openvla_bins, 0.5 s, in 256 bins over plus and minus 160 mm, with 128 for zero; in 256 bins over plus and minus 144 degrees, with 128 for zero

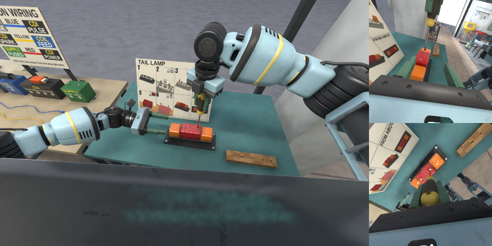R 62 -69 487, -1 62 78, 73 54 -42, 32. L -86 7 565, 99 15 8, -7 79 -61, 70. Base. Head 4 52. Camera 596, 0 -62 -79

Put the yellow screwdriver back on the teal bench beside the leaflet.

112 119 119 135 93 103 54 130 115 117 129 122 132 148 128 128 128 128 128
